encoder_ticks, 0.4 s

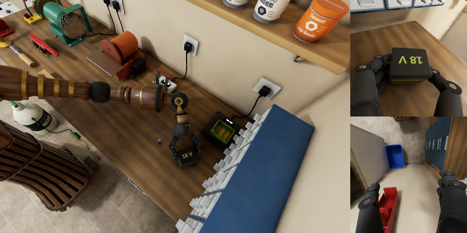R joints 110 -22 8 8 -116 -65, 665 30 360, 0 0 -100, 0 100 0, 126, tips 0 -75 145, 23 74 147, 0 74 147, -23 74 147. L joints 38 48 50 89 -77 24, 681 554 45, 63 -54 -56, -61 -79 8, 69, tips 0 44 145, 23 -42 147, 0 -42 147, -23 -42 147. Torso joints 719. Camera 731 338 751, -25 41 -88, 78 62 7
3297,1794,2135,2141,731,1306,126,0,-75,145,23,74,147,0,74,147,-23,74,147,2475,2588,2618,3059,1169,2317,69,0,44,145,23,-42,147,0,-42,147,-23,-42,147,719

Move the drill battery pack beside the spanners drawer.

3282,1793,2163,2136,717,1308,126,0,-75,145,23,74,147,0,74,147,-23,74,147,2478,2586,2613,3055,1167,2317,76,0,48,145,23,-46,147,0,-46,147,-23,-46,147,719
